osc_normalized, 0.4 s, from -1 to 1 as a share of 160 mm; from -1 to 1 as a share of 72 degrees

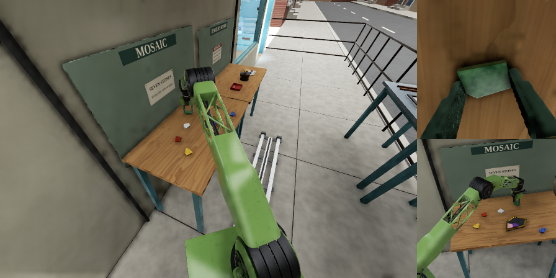R 1126 75 862, 0 0 -100, -28 -96 0, 55. Base. Head -14 44. Camera 19 175 1610, 70 -17 -70, -24 -97 0

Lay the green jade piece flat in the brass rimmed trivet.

[-0.009, -0.011, 0.177, 0.000, 0.000, 0.000, 0.04, 0.000, 0.000, 0.000, 0.000, 0.000]
